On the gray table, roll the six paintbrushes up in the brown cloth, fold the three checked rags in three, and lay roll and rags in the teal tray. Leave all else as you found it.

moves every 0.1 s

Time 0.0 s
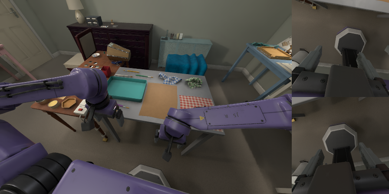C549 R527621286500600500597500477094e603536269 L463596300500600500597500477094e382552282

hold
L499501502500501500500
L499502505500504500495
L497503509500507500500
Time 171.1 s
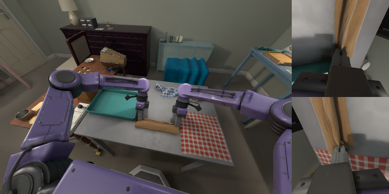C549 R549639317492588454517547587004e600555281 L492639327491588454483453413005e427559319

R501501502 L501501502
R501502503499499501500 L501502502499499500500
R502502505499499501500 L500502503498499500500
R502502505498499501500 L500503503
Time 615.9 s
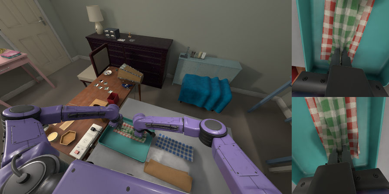C549 R493677314500600500535500594016e570597289 L451676330501600500465500407019e387580294

R500500501
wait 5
R500501500
hold
hold
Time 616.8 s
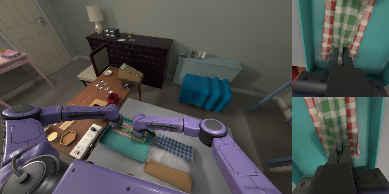C549 R493677314500600500535500594016e569597289 L451676330501600501465501407016e387580294

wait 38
R500501500
R500501500500500500507 L500501500500500500506
R501501501
R501500501 L501501501
hold
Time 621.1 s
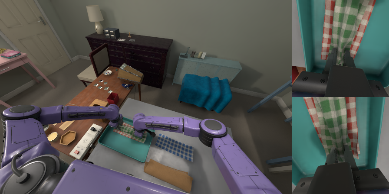C549 R493677314500600500535500594023e570597289 L451677330501600501465501407022e387580294

hold
R500501500 L500501500
L500502500
hold
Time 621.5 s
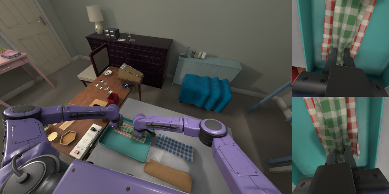C549 R493677314500600500535500594023e570597289 L451677330501600501465501407022e387580295

R500500500 L500502500
hold
L500502500
R500501500
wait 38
R500501501500500500506 L500501500500500500507
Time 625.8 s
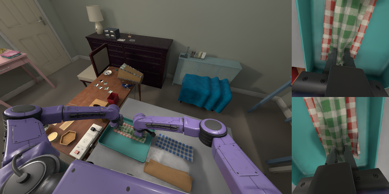C549 R493677314500600500535500594023e569597289 L451677330501600501465501406022e387580295

L500501501
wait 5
L500502501
hold
L500501500
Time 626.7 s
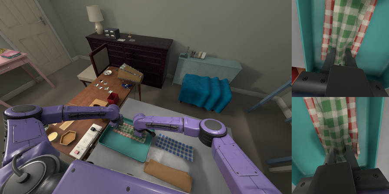C549 R493677315500600500535500594028e569597289 L451678330501600501465501406029e387580295

L500501500
hold
hold
hold
hold
hold
hold
hold
L500502500
hold
hold
L500501500
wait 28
R501501501500500500507 L500502501500500500506
hold
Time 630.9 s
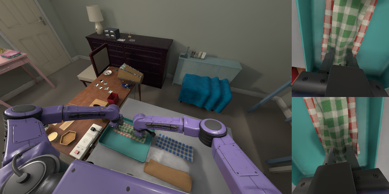C549 R493677315500600500535500594035e569597289 L451678331501600501465501406035e387580295

L501501501
hold
R500501501500500500506 L501501501500500500507
hold
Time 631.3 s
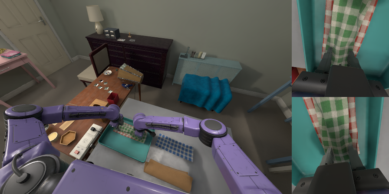C549 R494677315500600500535500594041e569597289 L451678331501600501465501406041e387580295

R501500502500500500507 L500502501499500500507
L500501501
R501501502 L500501501
hold
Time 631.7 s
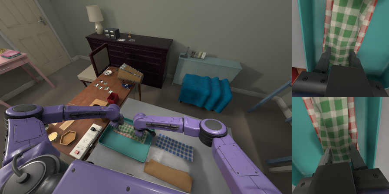C549 R494677315500600500535500594048e569597289 L451678331501600500465500406048e388580296

hold
L500501501
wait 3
R500498500 L500498501
R500494500 L500495501
R500490500 L500491500
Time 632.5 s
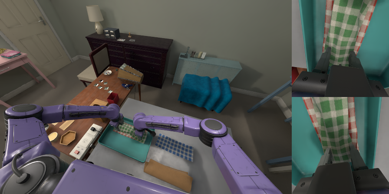C549 R494677315500600500535500594048e570597289 L451677331501600500465500406048e388580295

R500486500 L500486500
R500481500 L500481500
R500477500e504490503 L500477500
R500476500 L500476500
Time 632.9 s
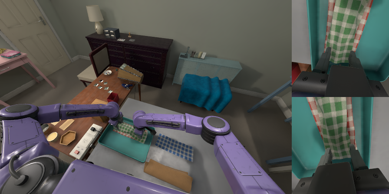C549 R494671315500600500535500594048e571593290 L451671331501600500465500407048e386578294

R500476500 L501476500
R500478500 L501478500
R500481500 L500481500
R500485500 L500486499
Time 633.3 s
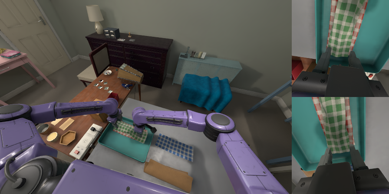C549 R494663315500600500535500594048e572588291 L452663331501600500465500406048e384576292

R500489500 L500490500
R500494500 L500494500
hold
hold
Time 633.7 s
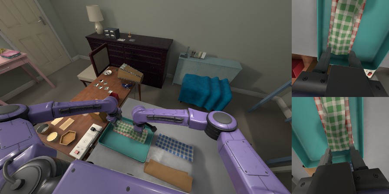C549 R494660315500600500535500594048e572587292 L451660331501600500465500407048e384575291

hold
R504499498e504502499 L503501499
R509498497e510502498 L505501498500500500496
R516498495e517500497 L509502496
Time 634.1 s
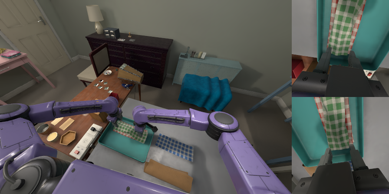C549 R496659315500600500535500594048e574587291 L453661331501600500465500406044e384575291

R522497494e522498496 L513503495501500501494
R528496492e527494495 L517504494
R532495490500501500500e531494493 L519505493500500500496
R535494489e535495490 L521505492
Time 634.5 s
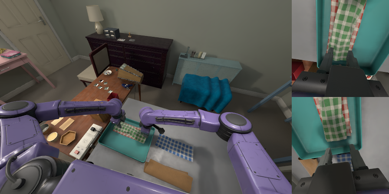C549 R505658312500600501535500594048e583586290 L458662328500600500465500406037e387575295

R536494489 L521506491500499500496
R536494489499501500500 L521505491
R536495488 L521506492e513506513
R536495488 L520507492
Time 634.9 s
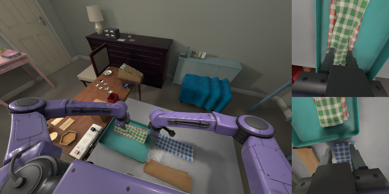C549 R518656308499600500536500593048e595583285 L465664326500600500465500406033e392576300

R536496488500501499500e534496481 L518509493
R537499489500502499500e533498479 L514511495
R536501489e531499478 L511514495500500500497
R533502490e527499479 L508514497
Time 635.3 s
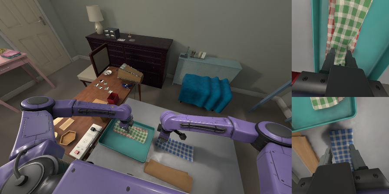C549 R531656304500600501538500592048e607582278 L470668324500600500465500406030e396579304

R527502491499501500500 L506513498
R521502494 L504510498
R515501496 L503508498
R509501497 L501508499
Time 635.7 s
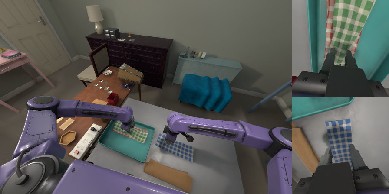C549 R538656302500600500539500592048e614582272 L472672323500600501465500406030e398580306

L500510500
L500511500
L500510500
L500507500
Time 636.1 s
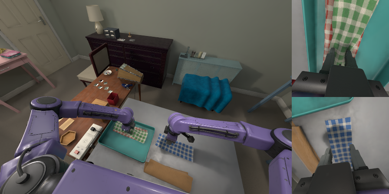C549 R538656302500600500539500592048e614581272 L472675323500600500465500406030e399582306

L500505500
hold
hold
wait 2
L500502500
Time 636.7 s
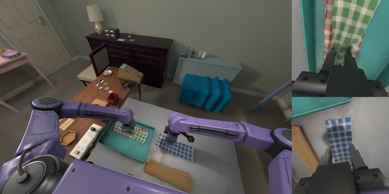C549 R538656302500600500539500592048e614581272 L472676323500600501465500406030e400582307

hold
L500503500
L500502500500500500506
hold
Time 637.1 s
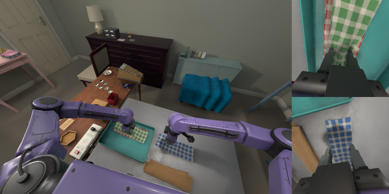C549 R538656302500600500539500592048e614581272 L472677323500600501465501406036e400583307

L500500500500500500506
L500500500
L500501501500500500506
hold
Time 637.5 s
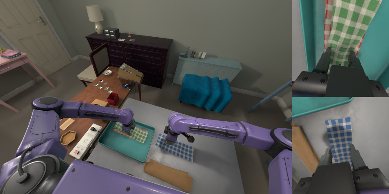C549 R538656302500600500539500592048e614581272 L472677323500600501466501406048e400583307

hold
hold
R502500500 L500496500
R503500499 L500490500
R505499499 L501483500
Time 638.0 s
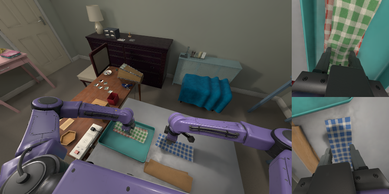C549 R539656302500600500539500592048e615581271 L472676323500600501465501406048e400582307

R506499497 L503477500
R511499496 L510473497
R515500494 L519471495
R518500493e513501484 L528474492
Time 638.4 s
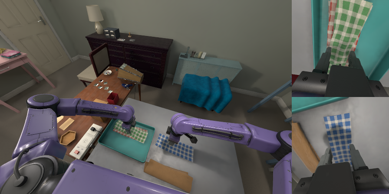C549 R542656300500600500539500592048e618581269 L475667323500600501466501406048e400578307

R519500492e514502482 L533478491e522495515
R519500491 L535481491
R519501491 L536482490
R519501491 L537485490
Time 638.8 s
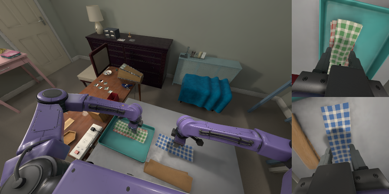C549 R548656298500600500539500592048e622581262 L485661320500600501466501406048e408576313

R519501492 L538488489499501500500
R519501492 L539493488e535500514
R519502492e510500481 L539497487
R518502492e512500479 L539501487500501499500
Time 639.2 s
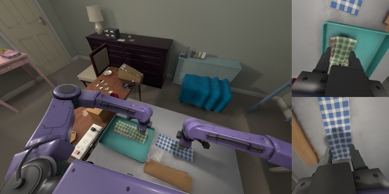C549 R555657295500600500539500592048e626581255 L500658316499600500465500406048e421576318

R518503492e510504479 L539503487500502499500
R518502492501501500500e509500479 L539502486
R518503492e509499479 L539502487500502500500
R518503491e507499480 L539502487
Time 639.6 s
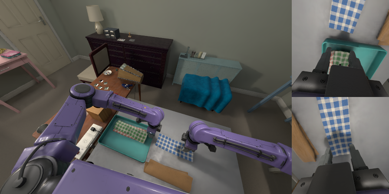C549 R562658292500600500539500592048e630580248 L514658311500600500463500407048e435577321

R518502492 L539502487500502500500
R516502493 L535502488
R513502494 L530502490500501499500
R510502495 L522502492
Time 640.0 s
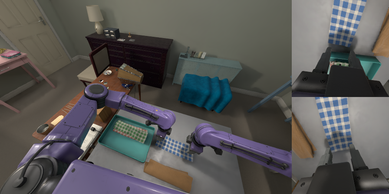C549 R567658290499600501539500592048e632580241 L527658307499600500461499408048e448578321

R507501497 L516501495
R504500498 L509500497
R502500499
hold
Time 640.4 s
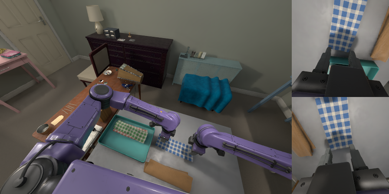C549 R569659289500600501539500592048e633579239 L531659306500600500461500408048e453578321

L500500500
L500500500500501500500
hold
hold
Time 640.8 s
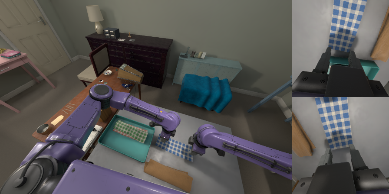C549 R570659289500600501539500592048e633579239 L531659306500600500460500408048e453578321

R500503500 L500504500
R499508500 L501508499
R499514501 L501514499
R498518501500501499500 L502518499500500500503e503513498
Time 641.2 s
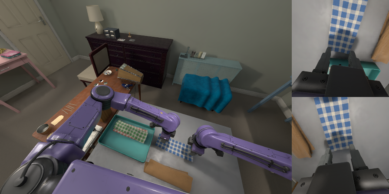C549 R569662289500600500540500592048e633580240 L531662305500600500460500408048e453579321

R498523501 L502524500500501500500e504517497
R497527500499501499503 L503527499e506520496
R498528500 L502527500
R498524500 L502524499
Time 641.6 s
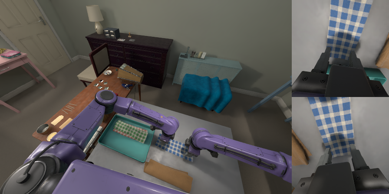C549 R569671289501600499541500591051e631584243 L532671305500600500460499409051e455586320

R499518500 L501518499
R500514500 L500514499
R500510500 L500510500
R500509500e499507499 L499509500
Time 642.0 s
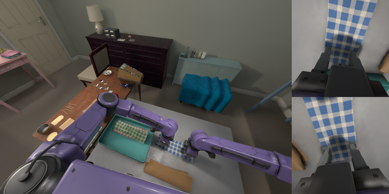C549 R569676289501600499541500591051e630586245 L533676305500600500459500409051e456588319

R499507500 L500508500
R500507500 L500507500
R500505500 L500505500
L500503500
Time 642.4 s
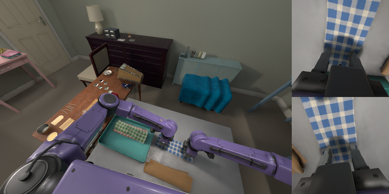C549 R568678289501600500540500591051e630588245 L532678305500600500460500409051e457590318

R500502500500500500497 L500501500500501500497
R500501500500500500509 L500500500500501500509
hold
L500500500
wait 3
L500501500
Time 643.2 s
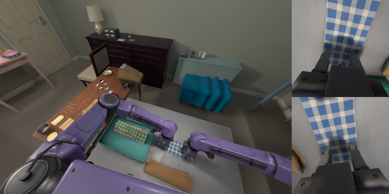C549 R568679289501600500540500591050e630588245 L533679305500600500459500409050e457590318

R500501500 L500502500
L500503500
R500502500 L500503500
R500501500500500500493 L500504500500500500493
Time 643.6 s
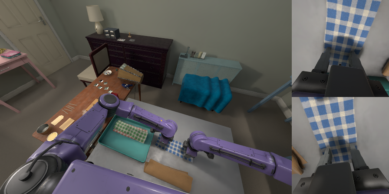C549 R569679289501600500540500591050e630588245 L533679305500600500459500409050e457590318

R500501500
R500502500
hold
R500502500500500500495 L499503500500499500495
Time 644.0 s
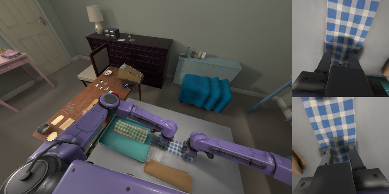C549 R569679289501600500540500591038e630588246 L533679306500600500459500409038e457590318

hold
hold
L499504500499500500500
R500502500500500500494 L499503500499500500493
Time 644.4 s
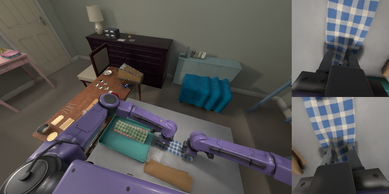C549 R568679289501600500540500591033e630588246 L533679306500600500459500409032e457590319

hold
hold
hold
R501502500500500500494 L500503500500500500495
hold
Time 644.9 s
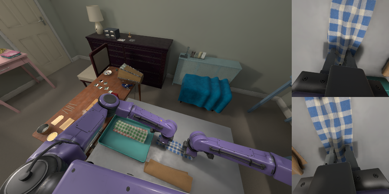C549 R568679289501600500540500591027e630588245 L533679305500600500459500409027e457590319

hold
hold
R501502501500501500494 L499503500500500501493
hold
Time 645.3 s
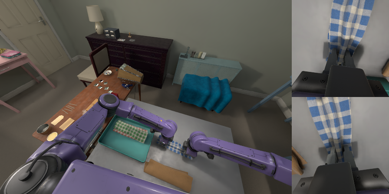C549 R569679289501600500541499591021e630588245 L533679305500600500459500409021e457590319

hold
R500502500
R500502500499500500494 L500504500499500500495
hold
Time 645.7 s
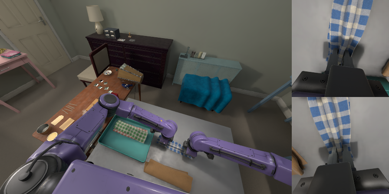C549 R568679289501600500541500591015e630588245 L533679305500600500459500409016e457590319

L500503500
hold
R501503500500500500495 L500503500500500500494
hold
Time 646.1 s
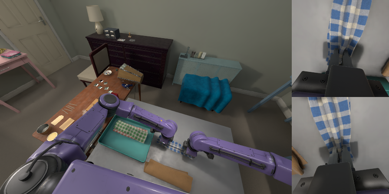C549 R569679289501600500541500591013e630588246 L533679305500600500459500409012e457590319

hold
hold
R501502501500500500494 L500503501500500500495
hold
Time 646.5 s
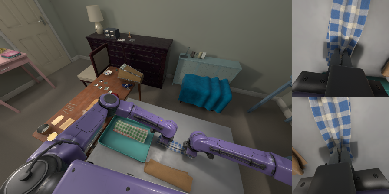C549 R569679289501600500541500591010e630588245 L533679305500600500459500409010e457590319

hold
R500503500
R500503500500500500495 L500503501500500500495
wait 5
R501498500499500500505 L500499501500500500505
R501493500 L499494501
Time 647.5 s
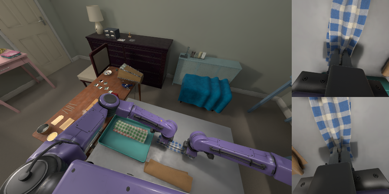C549 R569679289501600500541500591010e630588245 L533679305500600500459500409010e457590318

R500485501 L499486501
R499478501500499501500 L499478501500499500500
R497471502 L497471501e494485504
R494467503 L494467502
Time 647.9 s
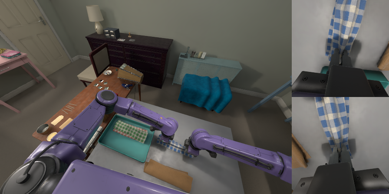C549 R568671289500600500540500591010e631585244 L532671306500600500459500409010e456586320

R490465505 L489465505
R486466508e498491510 L485466507499499501500
R481468510500499500500 L481468509
R479470511 L478471509
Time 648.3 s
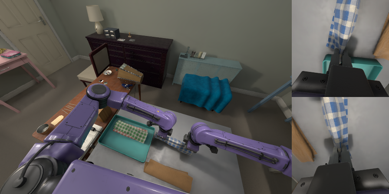C549 R564660292500600500540500592010e630581247 L528661307500600500460500408010e450578321

R475474512500498500500 L475475511500499500500e471484502
R471480514 L471480512e468488501
R468487515 L468487514e465492499
R466493516 L465493515500499501500e463495498
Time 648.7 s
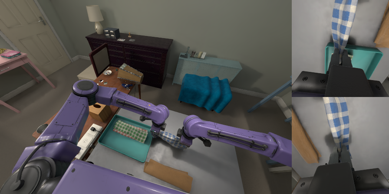C549 R554653296500600500539500592010e626578257 L518653312500600500461500408010e438573322

R465497516500499500500 L465497515
R465499516e476502533 L465499515
R465499516e474504531 L465500515500499500500
R465500516e473505529 L464500515
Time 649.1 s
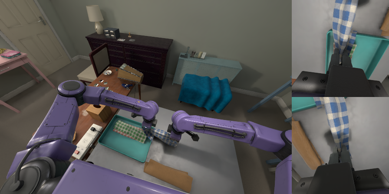C549 R541652302500600499538501593010e617579269 L504652317500600500462500407010e426572320

R464500516e472502528 L464500515
R465500516500499501500e470503526 L464500515
R465499516e470501524 L465500515
R465500516e469504522 L465500515500499501500
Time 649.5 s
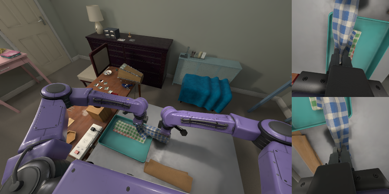C549 R528652308500600499537501593010e607579279 L492652323500600500463500407010e413572315

R465500516501499500500e468503521 L465500515
R465500516e468503519 L464500516
R465500516e468503517 L464500515500499500500
R465500516e466502516 L464500515
